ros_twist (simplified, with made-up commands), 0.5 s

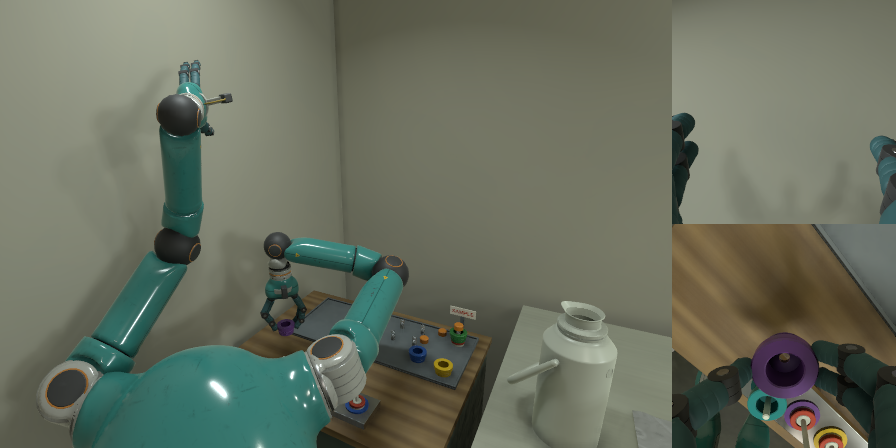R 462 -129 125, 0 0 -100, 20 -98 0, 41, tips 0 -30 145, 12 28 146, -12 29 147. L 461 10 731, 100 2 8, 8 -12 -99, 126, tips 0 75 145, 12 -74 147, -12 -74 147. Base. Camera -547 -184 756, 94 -9 -33, -11 -99 -5

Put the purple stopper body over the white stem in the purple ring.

right_twist: {linear: {x: -0.007, y: 0.021, z: 0.001}, angular: {x: 0.00, y: 0.00, z: 0.02}}
right_gripper: {position: 0.026}
right_thumb: {thumb_x: 0.000, thumb_y: 0.000, thumb_z: 0.000}
right_index: {index_x: 0.000, index_y: 0.000, index_z: 0.000}
right_middle: {middle_x: 0.000, middle_y: 0.000, middle_z: 0.000}
left_twist: {linear: {x: 0.000, y: 0.000, z: 0.000}, angular: {x: 0.00, y: 0.00, z: 0.00}}
left_gripper: {position: 0.126}
left_thumb: {thumb_x: 0.000, thumb_y: 0.000, thumb_z: 0.000}
left_index: {index_x: 0.000, index_y: 0.000, index_z: 0.000}
left_middle: {middle_x: 0.000, middle_y: 0.000, middle_z: 0.000}
cmd_vel: {linear: {x: 0.000, y: 0.000}, angular: {z: 0.000}}
